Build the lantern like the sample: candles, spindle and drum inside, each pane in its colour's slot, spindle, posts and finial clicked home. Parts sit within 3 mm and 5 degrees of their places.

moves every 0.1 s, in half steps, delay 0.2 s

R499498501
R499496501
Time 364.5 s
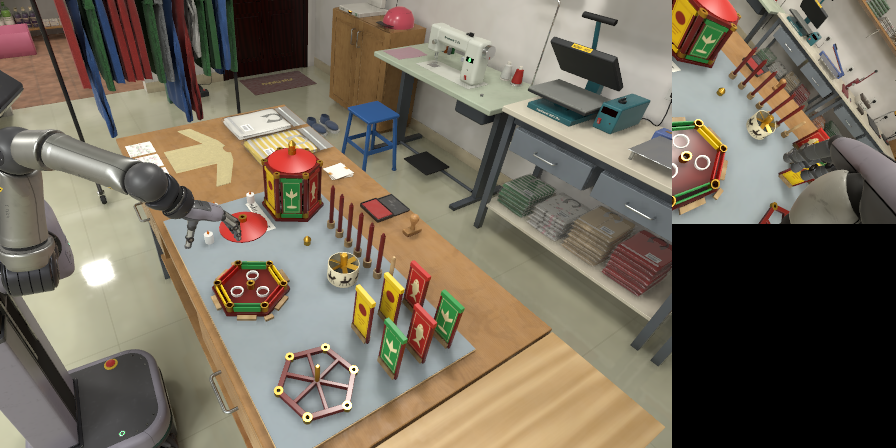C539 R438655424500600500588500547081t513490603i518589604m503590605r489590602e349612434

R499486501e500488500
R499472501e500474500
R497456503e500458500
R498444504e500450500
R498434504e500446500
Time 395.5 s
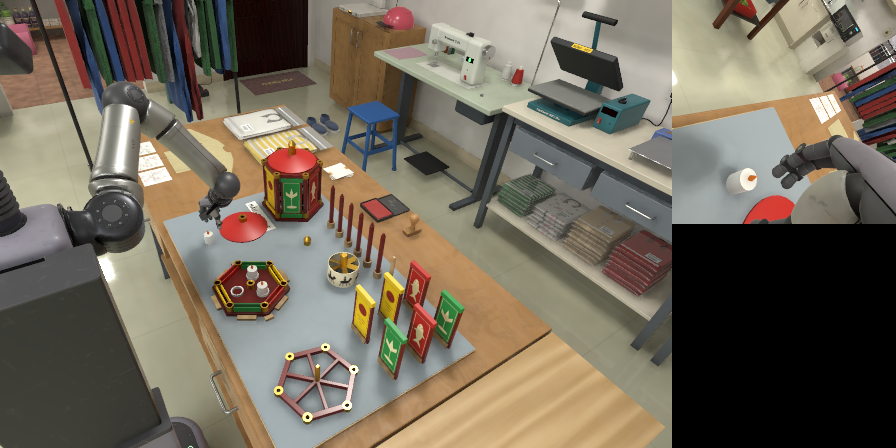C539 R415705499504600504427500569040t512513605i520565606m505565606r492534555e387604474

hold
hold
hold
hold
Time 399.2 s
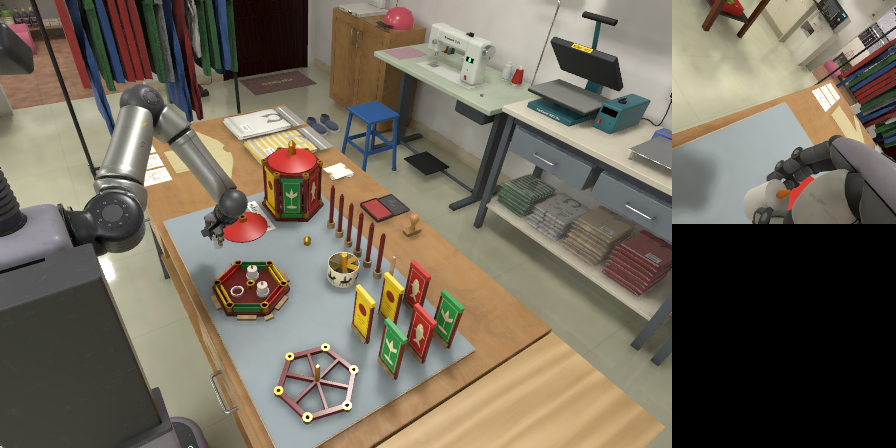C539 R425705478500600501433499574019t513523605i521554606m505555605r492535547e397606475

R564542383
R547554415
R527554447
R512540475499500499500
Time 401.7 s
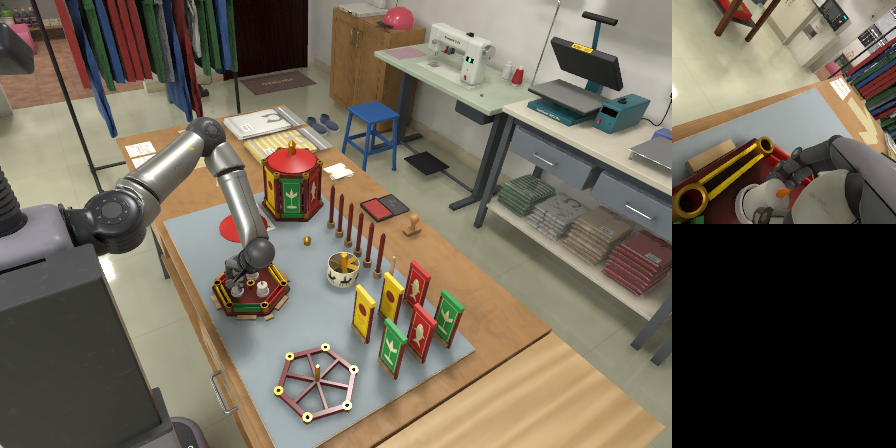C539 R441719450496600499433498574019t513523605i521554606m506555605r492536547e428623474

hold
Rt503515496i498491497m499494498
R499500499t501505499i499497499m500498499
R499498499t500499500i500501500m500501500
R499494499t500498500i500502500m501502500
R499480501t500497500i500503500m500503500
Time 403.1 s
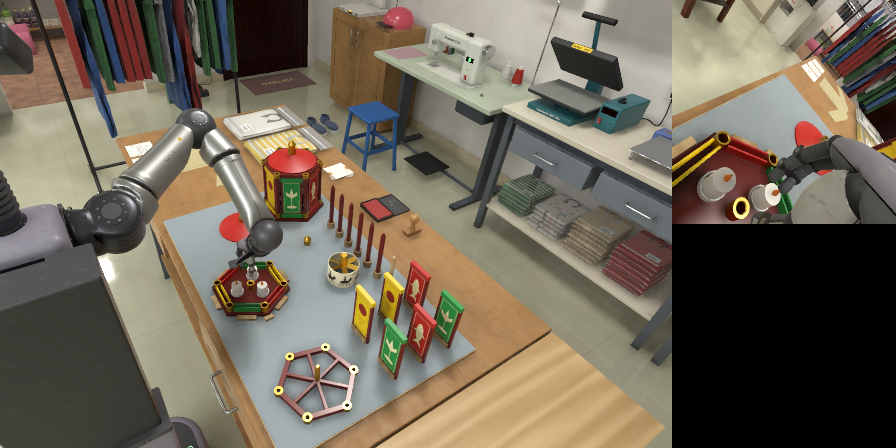C539 R452702452497600500451499587027t513519605i520559606m506558605r492534551e423618475

R637464515500580497500e537500482
R637470515499580496500e535500481
R637474515499580496500
R640476515497582497500
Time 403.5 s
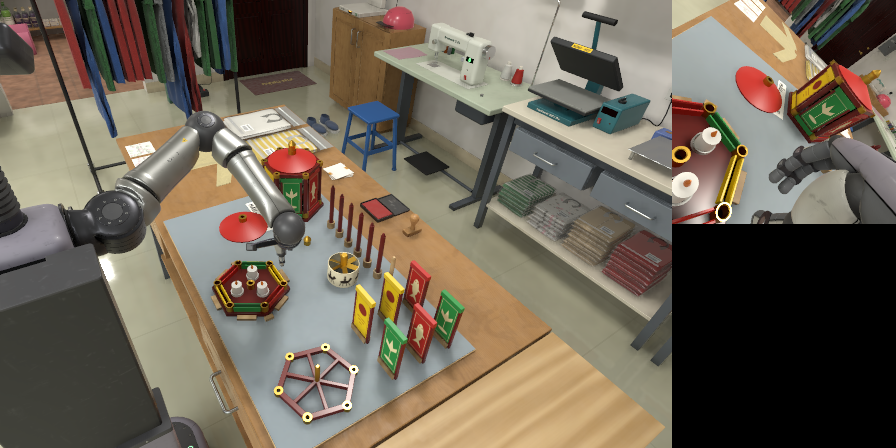C539 R474695454498600500492500600026t513520605i520558606m506558605r492534555e429618472

R640478515497582497500
R640478515497582497500
R638478516497582497500
R638478516497580497500
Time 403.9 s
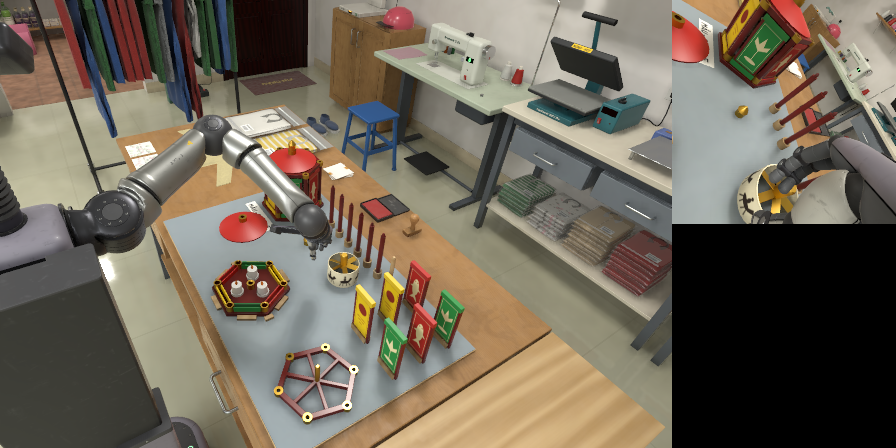C539 R497691456498600499536502593026t513520605i520558606m506558605r492534555e433619470

R638482516497580497500
R641486516497580497500
R641494516497582497500
R637510515497580497500
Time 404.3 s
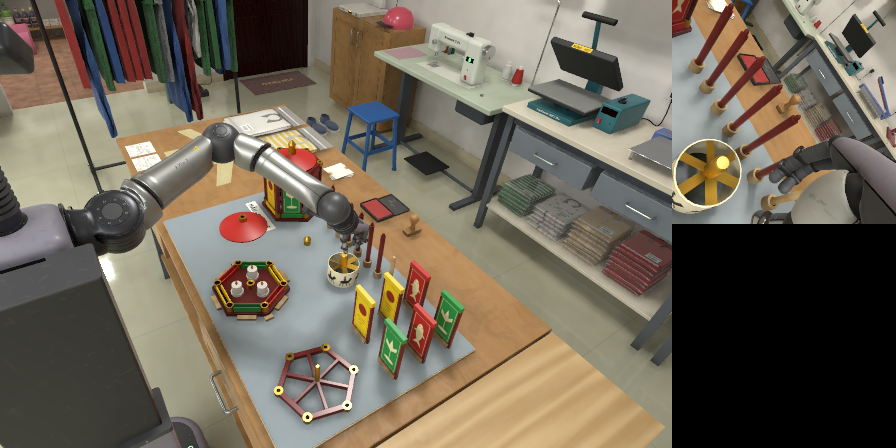C539 R519688459497600498572504569026t513520605i520558606m506558605r492534555e438622467

R625526514497574497500
R597540510499556499500
R565546508500538497500
R534534504
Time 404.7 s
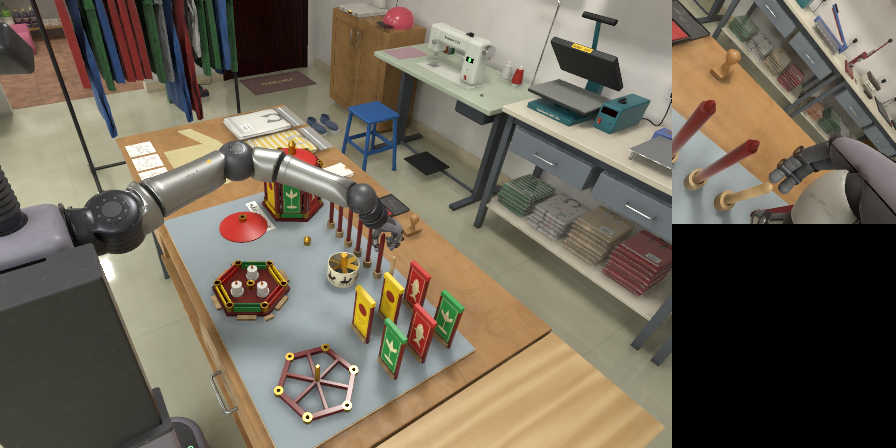C539 R540690461495600497594506532026t513520605i520558606m506558605r492534555e447629461

R513518502
hold
hold
hold
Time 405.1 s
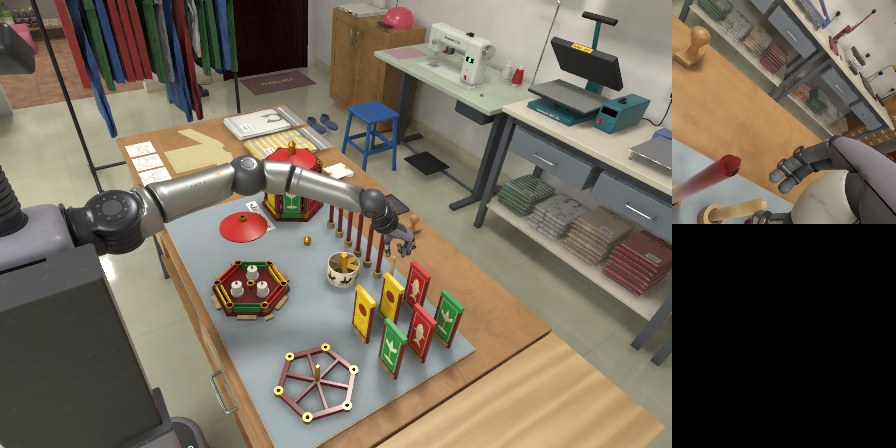C539 R547696462496600498598505521026t513520605i520558606m506558605r492534555e453635455

R496516496499500499500
R495536494
R493564496
R496580498
R496586498
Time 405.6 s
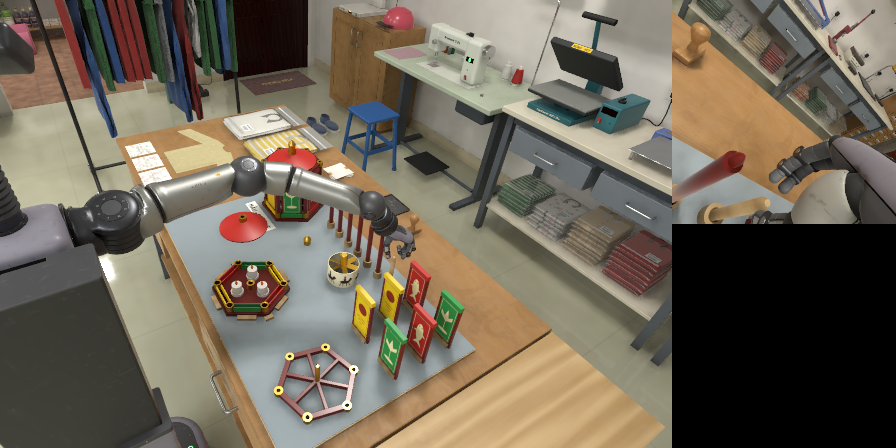C539 R547698461496600498598504521026t513520605i520558606m506558605r492534555e453635454

R497582500t500505500i500494500m500496500
R497566500i500493500m500495500
R497550500t500505500i500493499
R497528500t500505500i500493499m500495500
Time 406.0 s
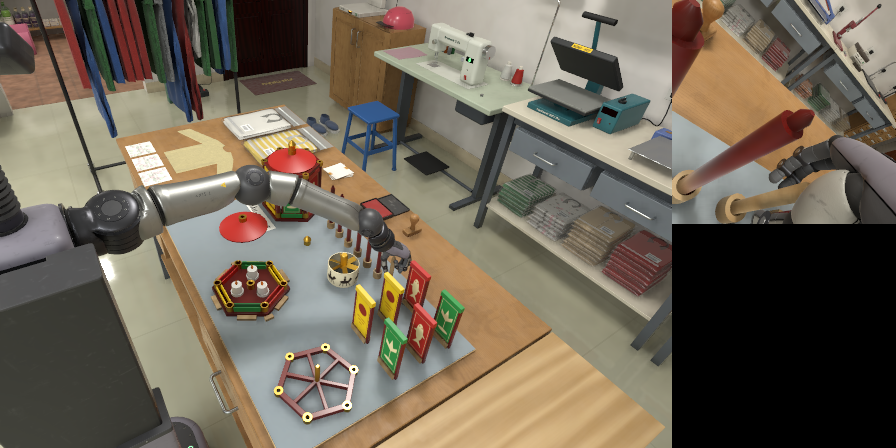C539 R546712461496600497598504521025t513521605i520557606m506558605r492534555e456639450

Rt500505500i500494500m500495500
Rt499500500m500495500
R496500498i500495500m500495500
Ri500494499m500495500
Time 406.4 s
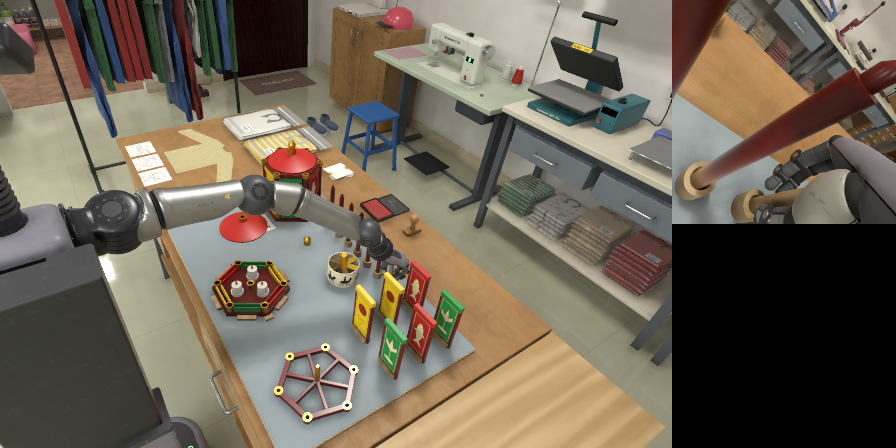C539 R546718461496600497598504521012t513525605i520549605m506552605r492534555e458642446

Rt500500499m500495500
Ri500499500m500495500
Rt500506498i499499499m500499499
Rt501511498i499497499m499499499r500500498
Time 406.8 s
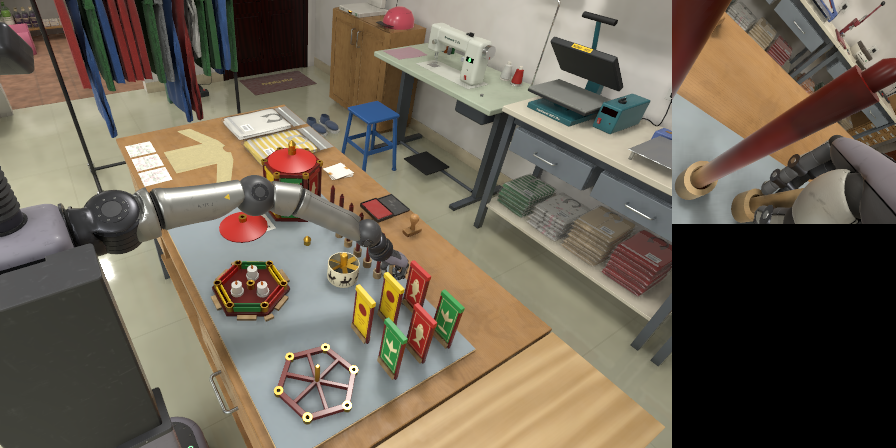C539 R546718461496600497598504521008t512524605i520543605m506546605r492534555e458642446

R496498498t501512497i499496498m499499498
R496490498t501510498r500500497
R497480500m500497498
R499458499t500508498i499497499m500498499r500500498
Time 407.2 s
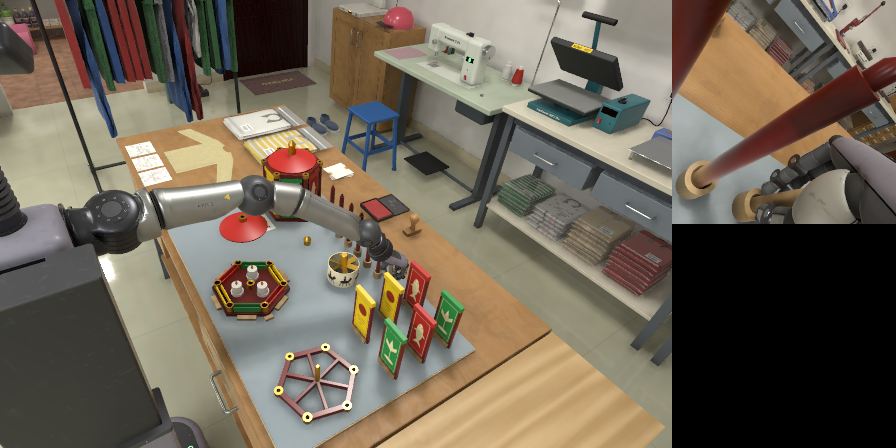C539 R546718461496600498598504521005t513526604i520543605m505545605r492534554e458642446

R494438497t500507498r500500498
R480420494499490499500t500508498m500499500r500500498
R462412489499480499500t500509498i499496499r500500498
R431414482500458500500t500506499i499497499r500501498e447440563
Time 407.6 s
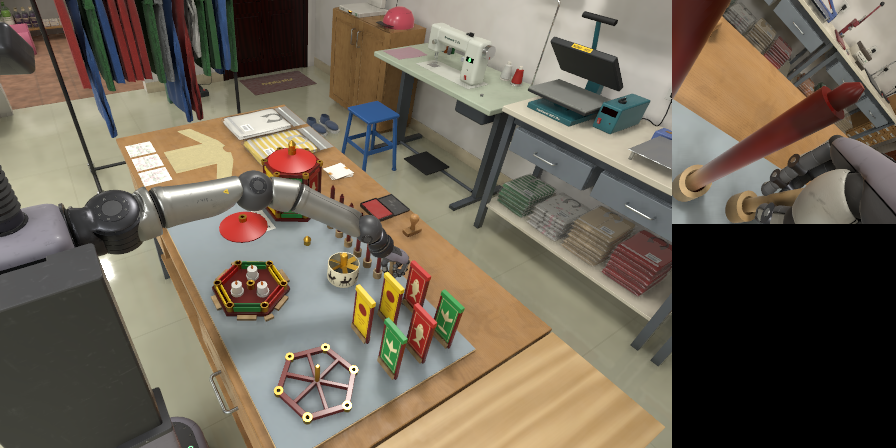C539 R546714461496600497598504521005t513526605i520543605m505544604r492534551e457640449

R403424475501442499500t500506498e444438560
R384438469501428499500t500507498i499496498m500498499
R375454466503422497500t500508497r500501499
R372468469501420499500m500497498
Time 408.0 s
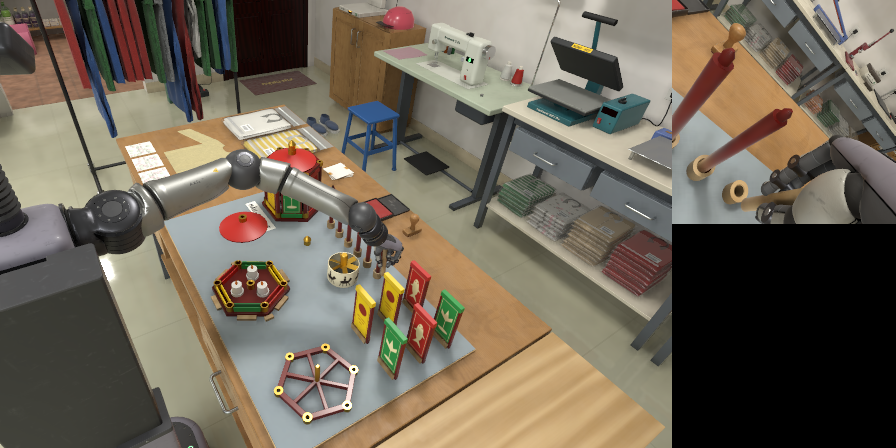C539 R538701459496600496593505538005t512527605i520543605m505545605r492534549e449632459

R369480471500418500500r500501499
R369486477500418500500i498496499
R366490480500418503500m500497499r500501499
R366490485500420503500
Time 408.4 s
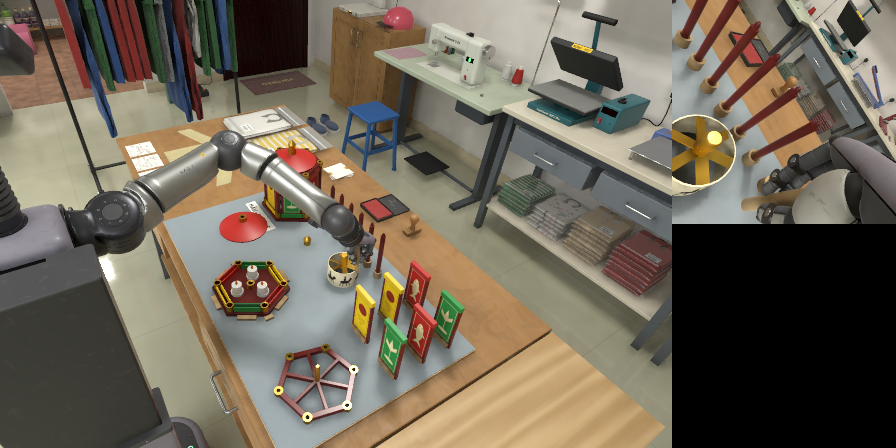C539 R518695453500600496569503573005t512527604i520543605m505545604r492535548e441625465

R365492490500420503500
R364492495500420503500
R366494500500418503500e463480518
R365496505500418503500
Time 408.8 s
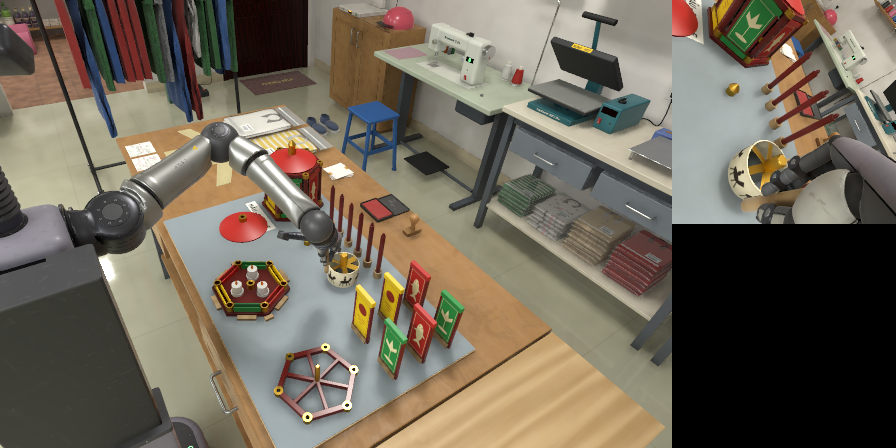C539 R498693451502600496531503595005t512527604i520543605m505545605r492536547e436622469

R365498508498418504500
R364504512498420504500
R364512515498420504500
R368526517498422504500
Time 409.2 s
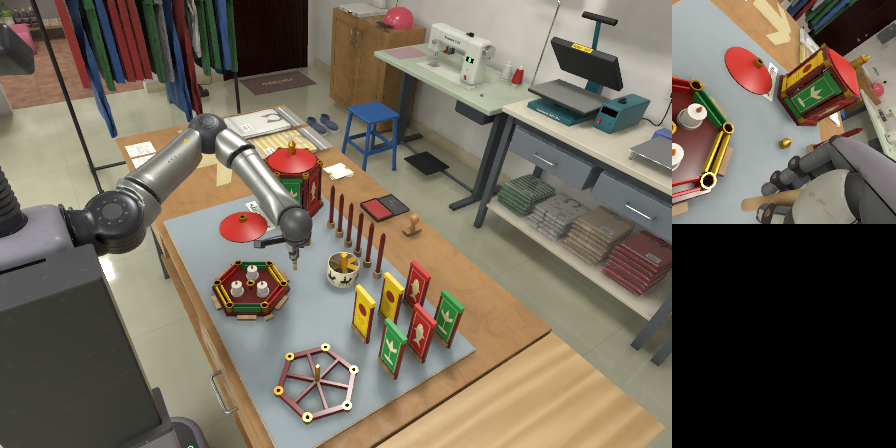C539 R477692451504600497487503599005t512527604i520543605m505545605r492536547e429619472

R376540517498426504500
R405550512500442503500
R436554508499462501500
R467540503499480501500
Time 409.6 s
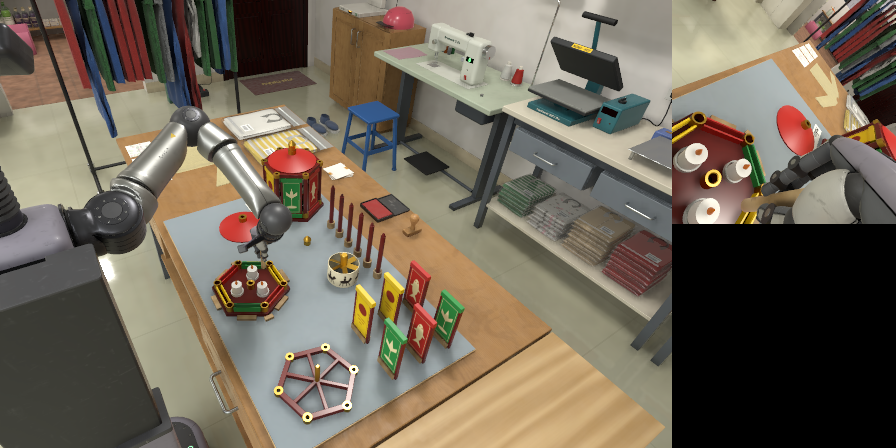C539 R457695454504600498447504585005t512527604i520543605m505545605r492536547e418617476

Rt501507498m500498499
Rt501506499i499497499m500499500r500499501
hold
hold
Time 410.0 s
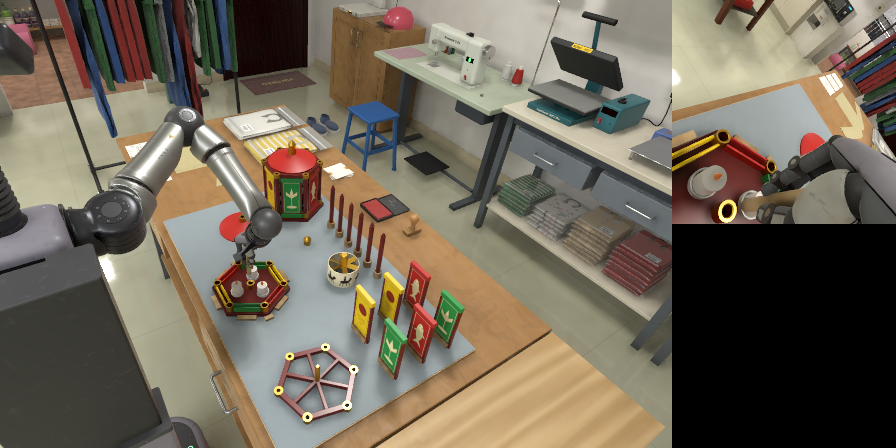C539 R449702455504600498433504574005t512527604i520543605m505545605r492536547e416618478

Rr500500501
R500510500499500496500
R499528501496500493500
R497540503493500490500
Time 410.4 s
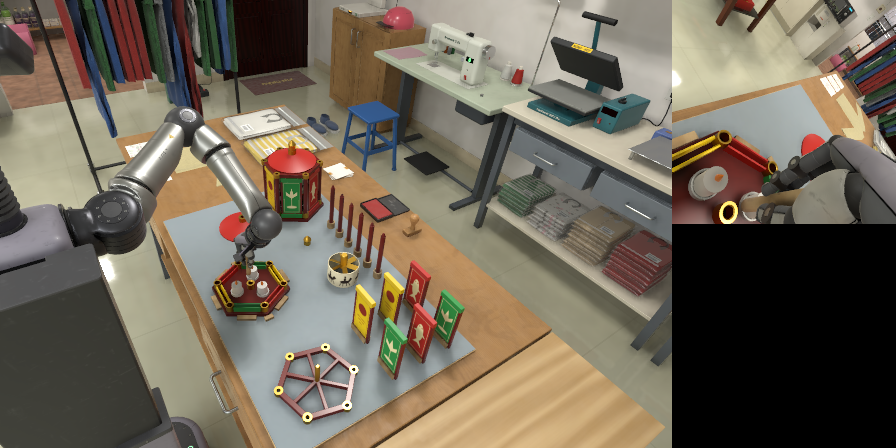C539 R448702455503600498433504574005t512527605i519543606m505545605r492535548e416618478

R497542503
R499538501
R497534500
R499534499
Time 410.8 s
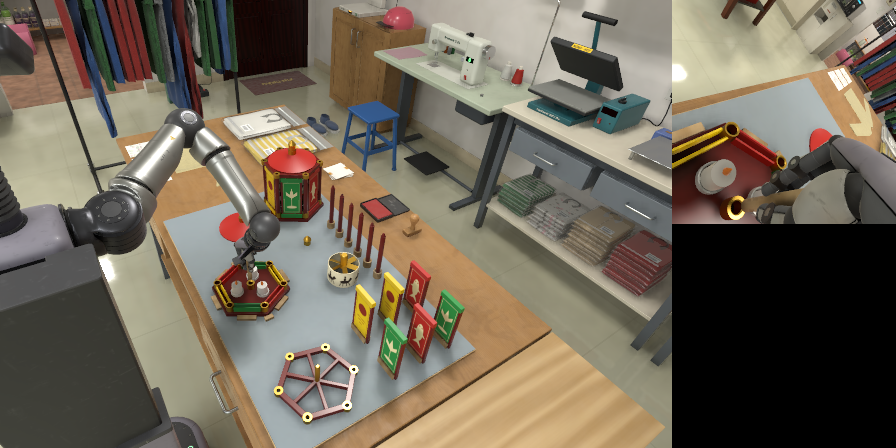C539 R449708456507600496433508574005t512527605i519543606m505546605r492536549e415620478

R497536500
R499540499
R500540500
R499534499
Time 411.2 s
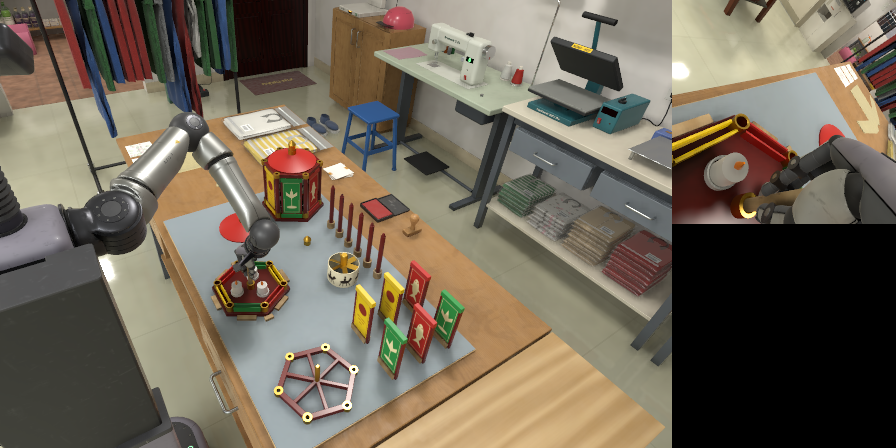C539 R449713456508600495433509574005t512527605i519543606m505545605r492536549e418622478

Rt501508498m500498499
hold
Rt501510497m500498498r500500499
hold
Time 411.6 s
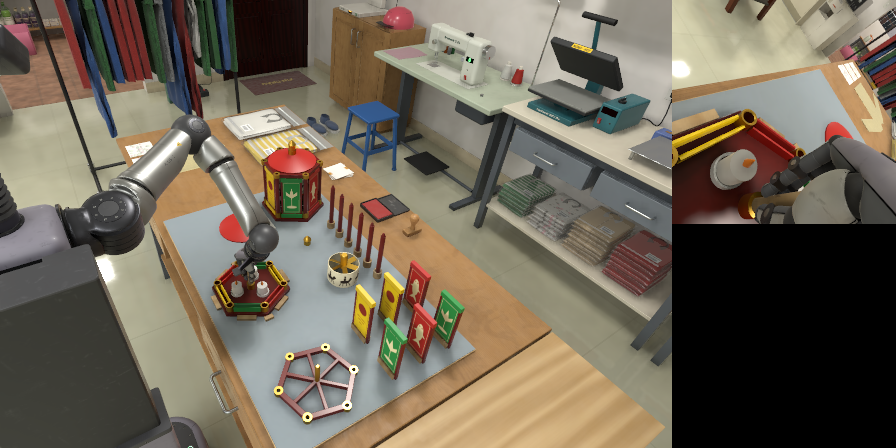C539 R448716456509599495434510574005t513526605i519542605m505545605r492536549e419623478

Ri500497499
Rt500508498i500498499m500498499
R501516501t500503500i500499500m500499500
R501510501t500499500i500501500m500501500
R501504501t500498500i500502500m500502500
R501496499t500497500i500504500m500504500
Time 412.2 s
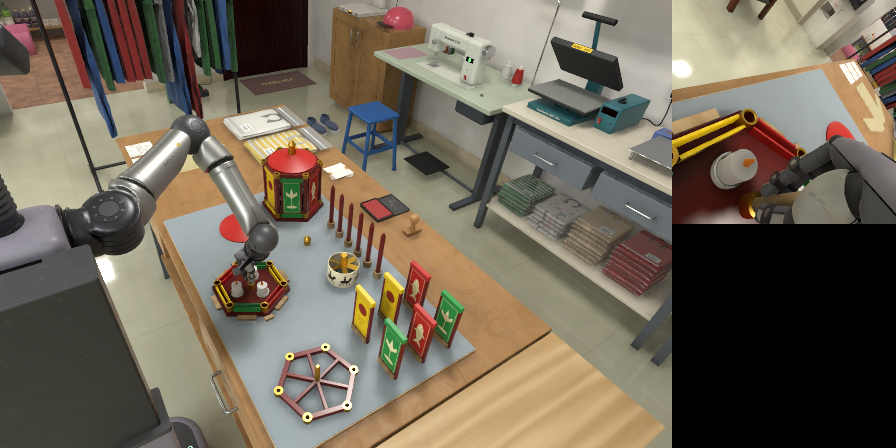C539 R448716455509599494434511574006t513526605i520542605m505545604r492536548e419623478

R501478499t500496500i499505500m500505501
R500456497t500492500i500515500m500510501r500499504
R499420499t500493499i500512500
R496394498t500499499i500507500m500504500r500499505
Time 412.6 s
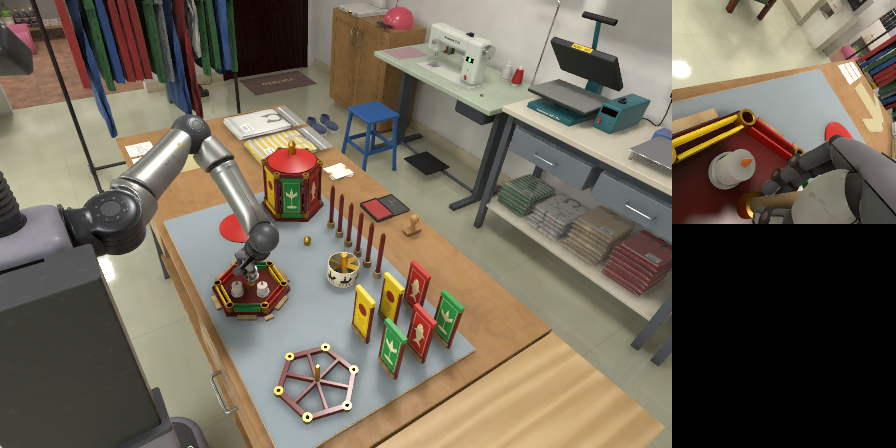C539 R449716456509599494433510574012t513522605i520545605m505548604r492536548e419623478

R496388498t500500499i500504500m500504500r500499504
R499396501t500503500r500499504
R507406502501504501500
R524410505501512501500
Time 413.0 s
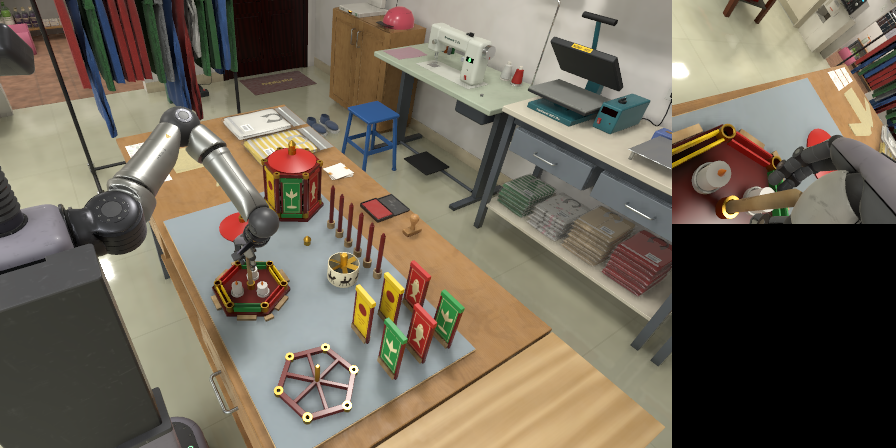C539 R449702456508600495433509574026t513518604i519556605m505556605r492534553e412618478

R560414512501532501500e516466485
R600422519501550501500e548458475
R632436524501566501500e570468470
R650450527501574501500e579490473
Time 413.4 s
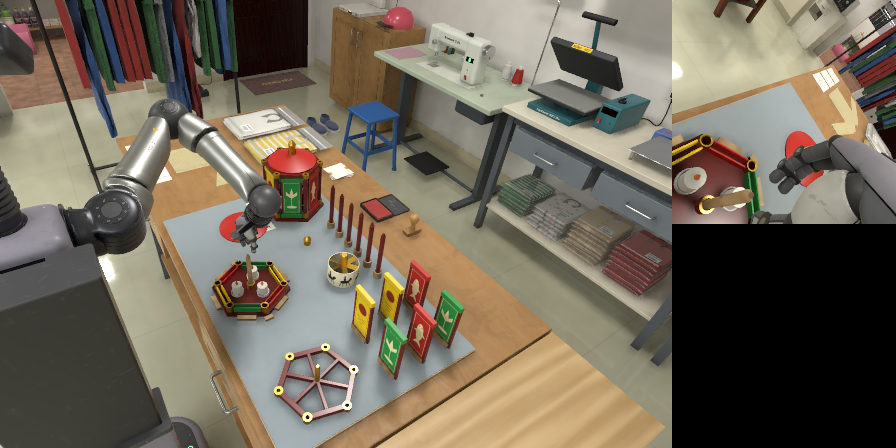C539 R452687457508600495438509578026t513520604i520558605m505558605r492534555e408614478

R656464530503580500500e579508476
R659472532503580500500e576516476
R659480532504582499500
R659484532504580499500
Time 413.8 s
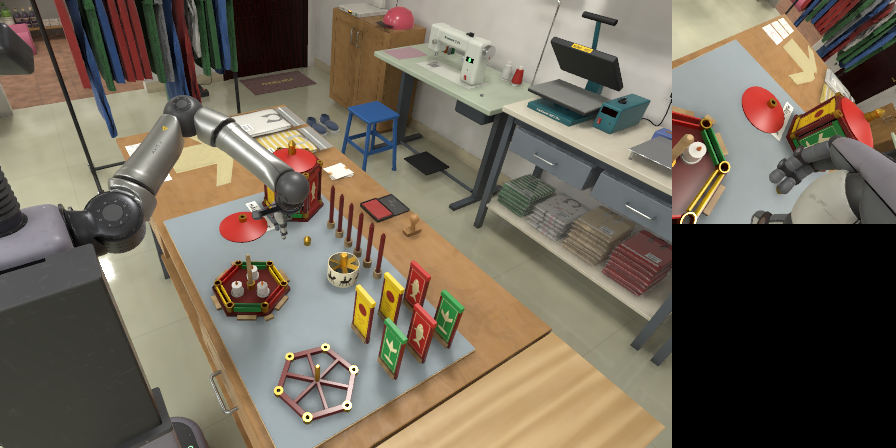C539 R474678461504600493471508595026t513520604i520558605m505558605r492534555e420610473

R659488532503580497500
R659492532503580497500
R659500532503582497500
R659508532504582496500
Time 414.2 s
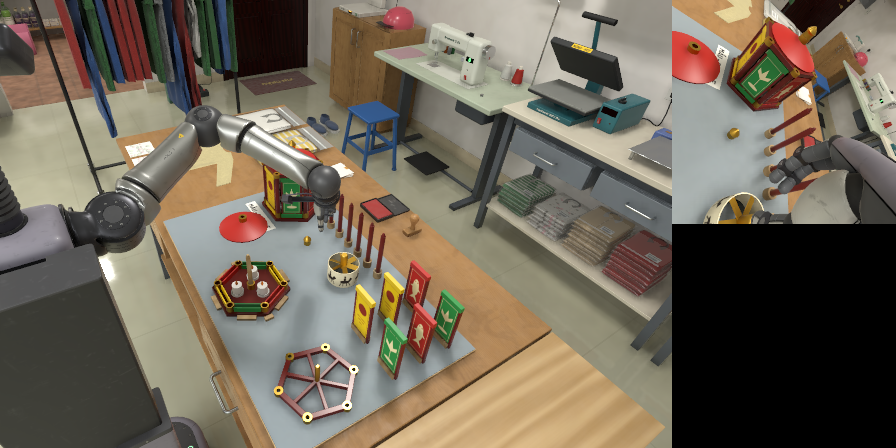C539 R500675466500600493515507599026t513520604i520558605m505558605r492534555e431614469

R652524531504578496500
R639540529504570496500
R603552522503552494500
R563556515503534494500
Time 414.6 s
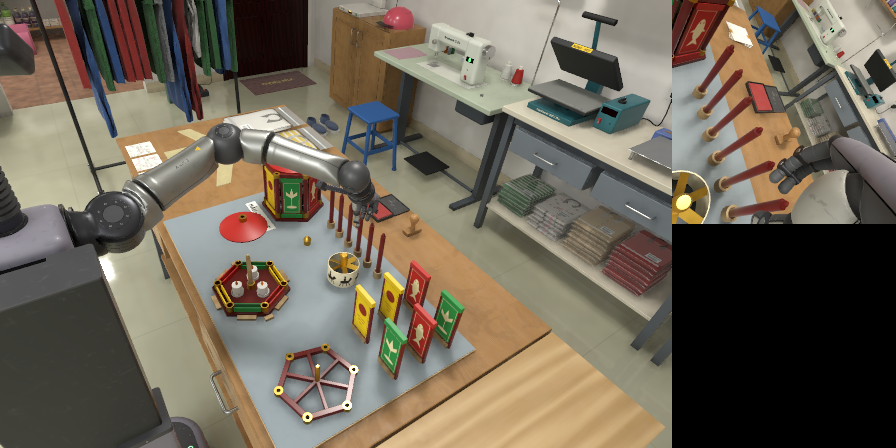C539 R525676471498600494556506583026t513520604i520558605m505558605r492534555e443622463

R528540507502516496500
hold
hold
hold
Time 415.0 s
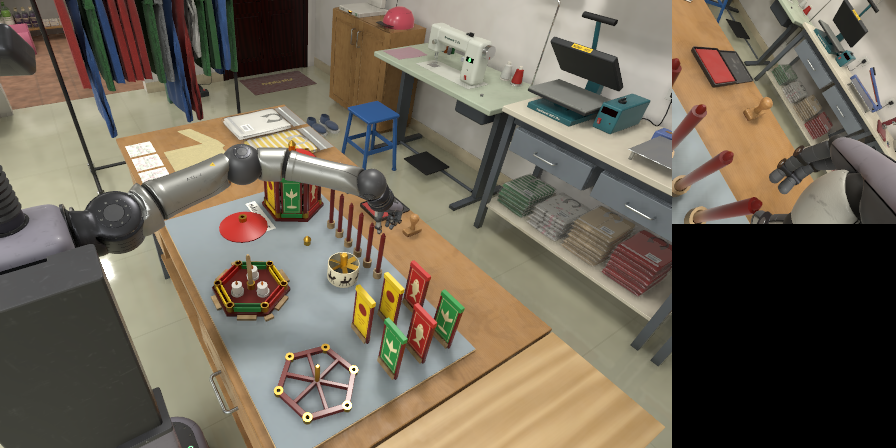C539 R539684474498600496574504567026t513520604i520558605m505558605r492534555e450630457

hold
R496518498
R496538498501500501500
R494566497
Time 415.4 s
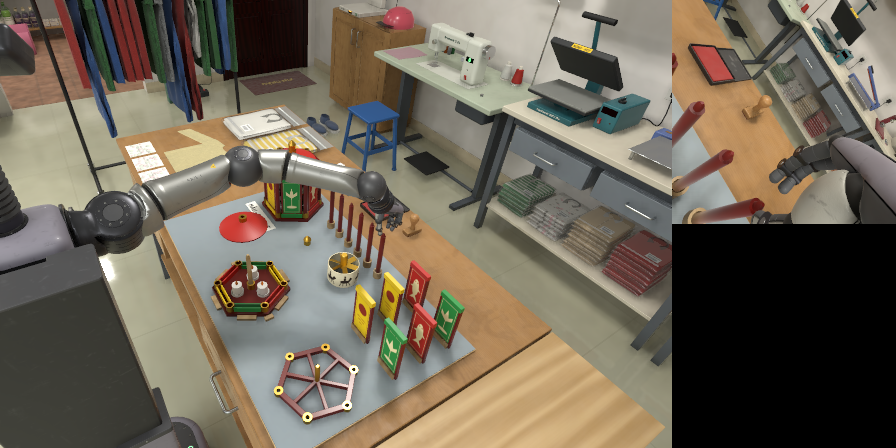C539 R539685474498600496574504567026t513520604i520558605m505558605r492534555e451630457

R496582498
R497588500
R497582500t500504500i500496500m500496500
R497566500t500505500i500495500m500495500
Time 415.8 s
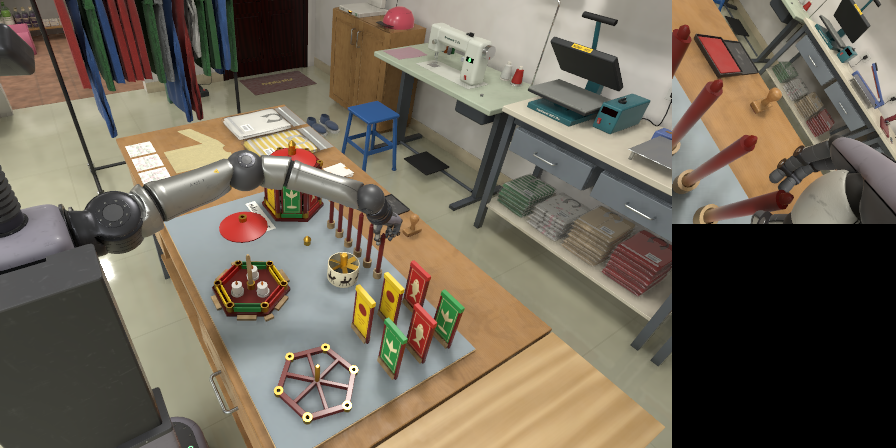C539 R539696473498600496574504567026t513520604i520558605m505558605r492534555e452632456

R497550500i500495500m500495500
R496530498t499504500i500495500m500495500
Rt499504500i500495500m500495500
Rt500499500i500495500m500495500
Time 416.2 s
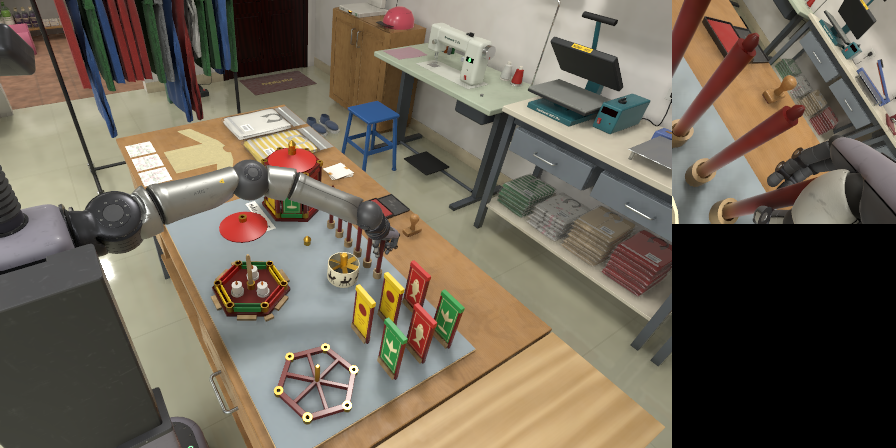C539 R539707473498600496574504567017t513524604i520553605m505554605r492534555e455636452

R497504500i500494500m500495500
Ri500494500m500495500
Ri500494500m500495500
Ri500495500m500495500
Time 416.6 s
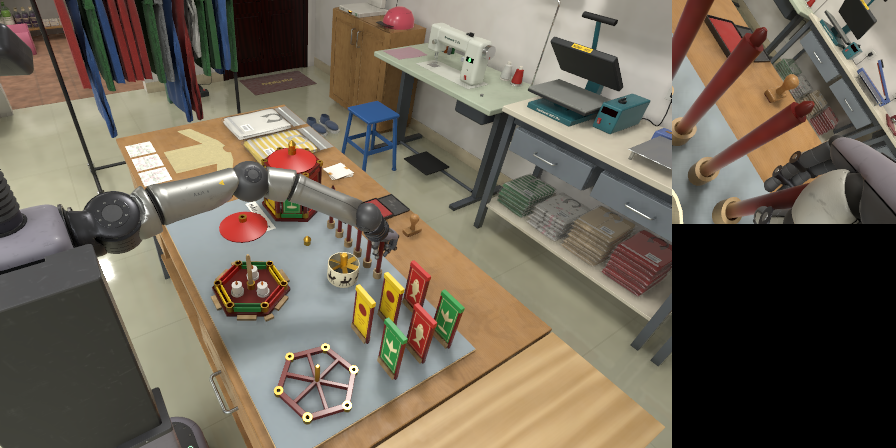C539 R539708474498600496574504567012t513523605i520547606m505548605r492534555e455637452

Rt500506499i500498499m500498499
Rt501511498i499497498m499498498r500500498
R497500497t501513497i499498498m499497497
R497492497t501514497i499497498m499495498r500500497
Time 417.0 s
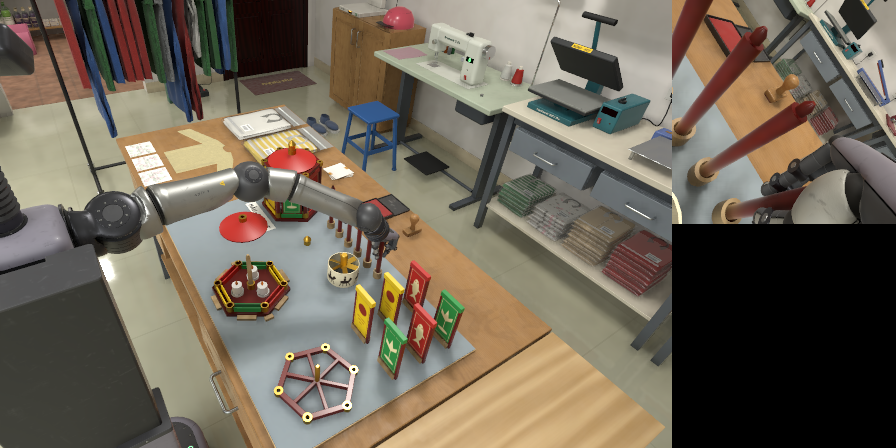C539 R539708474498600496574504567008t513523605i520543606m506545606r492534555e455637452

R499480499i499496498m500495498
R499460499r500500498
R496438498t500510498i500498499m500496499r500500498
R487418495499496499500m500497499r500500498
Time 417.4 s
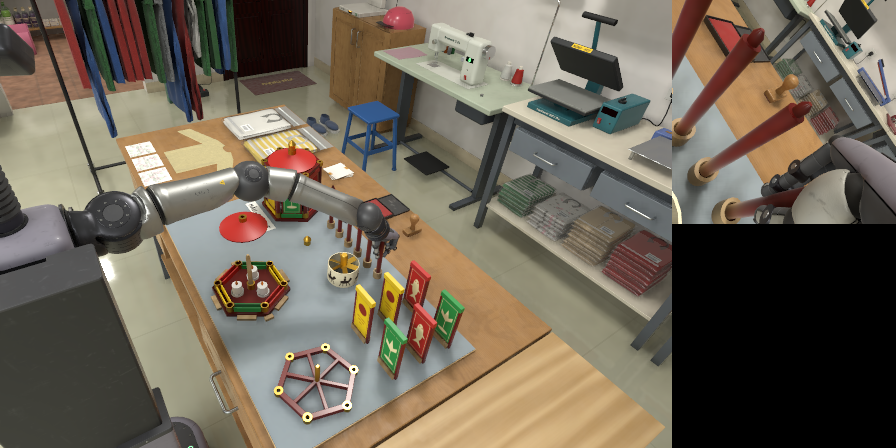C539 R539707474497600496574504567006t513524605i519542605m505544605r492534553e455637452

R475404491499486499500r500500498
R444402481500466500500m500496498r500501498e462450538
R415406470500446500500
R390424461501432499500t501512497i499498499m500495498r500501498
